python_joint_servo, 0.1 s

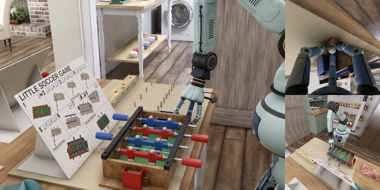R joints 16 41 136 -71 -26 -33, 352 -7 40, 21 34 -91, 0 94 35, 26, tips 0 -22 147, 18 10 147, -18 10 146. Torso joints 315. Base. Camera 190 1185 661, 25 -89 -39, -97 -26 -2
arm.servo_j([0.288, 0.723, 2.375, -1.247, -0.450, -0.572])
arm.gripper.move(0.026)
arm.move_thumb(0.000, -0.022, 0.147)
arm.move_index(0.018, 0.010, 0.147)
arm.move_middle(-0.018, 0.010, 0.146)
torso.move(0.315)
base.move(0.000, 0.000, 0.000)

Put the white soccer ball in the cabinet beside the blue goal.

arm.servo_j([0.287, 0.718, 2.375, -1.256, -0.447, -0.561])
arm.gripper.move(0.027)
arm.move_middle(-0.020, 0.011, 0.147)
